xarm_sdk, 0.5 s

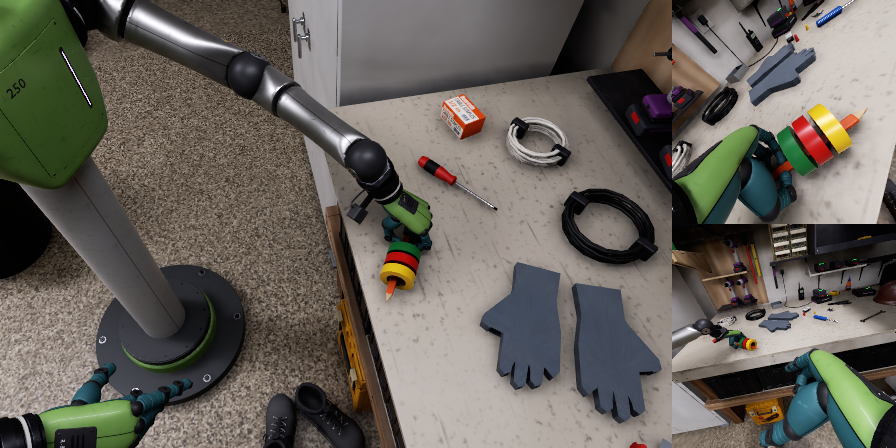R 481 -379 223, -6 70 -71, 100 9 0, 62, tips 15 -6 124, 15 99 126, 6 44 74, -10 40 66, -22 39 60. L 762 52 5, 0 -6 -100, -100 8 0, 3, tips 18 -33 107, 19 -58 108, 6 -45 63, -10 -43 56, -22 -42 51. Camera 763 -487 864, -15 53 -83, 96 28 1
right.set_servo_cartesian([480.6, -379.0, 223.1, -179.8, -45.0, 95.0])
right.set_gripper_position(550)
right.move_thumb(14.9, -5.6, 124.4)
right.move_index(15.0, 99.5, 125.7)
right.move_middle(6.1, 43.6, 74.3)
right.move_ring(-9.8, 40.1, 65.9)
right.move_little(-21.6, 39.2, 59.6)
left.set_servo_cartesian([762.2, 51.7, 4.7, -179.9, -3.3, -94.3])
left.set_gripper_position(31)
left.move_thumb(18.3, -33.1, 106.5)
left.move_index(19.4, -58.3, 107.8)
left.move_middle(6.5, -44.9, 62.8)
left.move_ring(-10.0, -43.1, 55.8)
left.move_little(-21.7, -41.5, 51.1)

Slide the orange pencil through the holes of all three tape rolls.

right.set_servo_cartesian([480.5, -379.1, 223.0, -179.8, -45.0, 95.0])
right.move_thumb(15.1, -5.8, 124.7)
right.move_index(15.0, 99.6, 125.7)
right.move_middle(6.1, 43.6, 75.2)
right.move_ring(-9.9, 40.1, 66.4)
right.move_little(-21.4, 39.2, 59.6)
left.set_servo_cartesian([762.6, 52.1, 5.1, -179.9, -3.3, -94.3])
left.set_gripper_position(141)
left.move_thumb(17.4, -23.1, 106.5)
left.move_index(17.7, -69.3, 107.6)
left.move_middle(6.5, -43.9, 66.8)
left.move_ring(-10.0, -41.1, 59.8)
left.move_little(-21.2, -41.1, 51.5)
